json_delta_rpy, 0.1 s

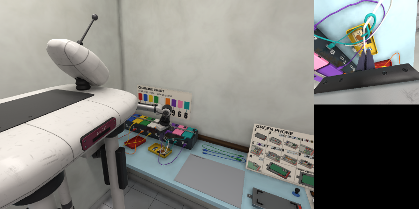R 661 -163 130, 7 16 -98, -91 42 0, 2. Base. Camera -324 -475 752, 89 31 -34, 34 -94 2

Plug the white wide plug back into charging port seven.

{"arm": {"position": {"x": 3.4, "y": 4.4, "z": 5.0}, "rotation": {"roll": -0.2, "pitch": -0.2, "yaw": 3.1}, "grip": 0.00}}
